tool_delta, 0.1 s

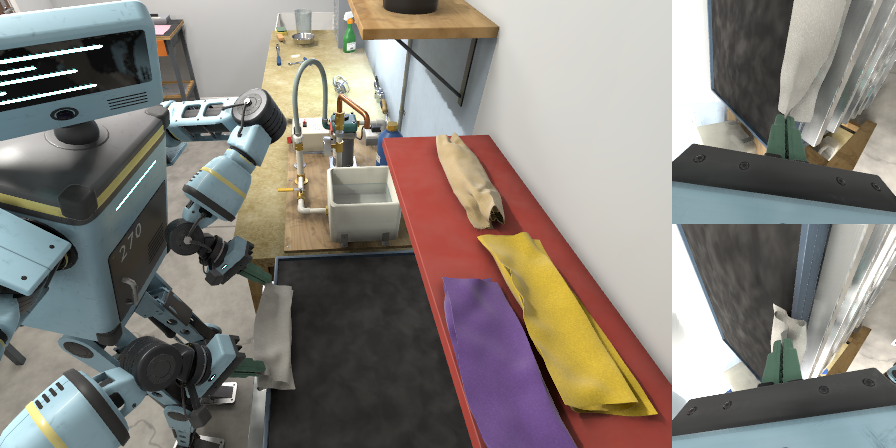R -149 701 363, 63 70 32, -63 71 -32, 2. L -163 699 584, 72 70 4, -70 72 -4, 2. Base. Camera 746, 0 67 74, 100 0 0

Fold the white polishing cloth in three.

R500500500500500500532 L500500500500500500532 B500500500
